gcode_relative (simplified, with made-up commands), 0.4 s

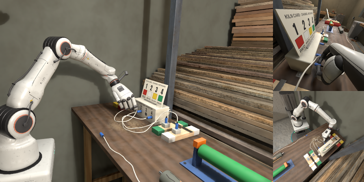R 650 293 33, 41 5 -91, 13 -99 0, 0, tips 23 54 154, 26 80 157, 9 64 89, -14 61 79, -31 60 72. Base. Camera 266 -809 443, 33 91 -24, 94 -33 5

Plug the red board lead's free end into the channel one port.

G91 G1 X3.9 Y0.4 Z0.8
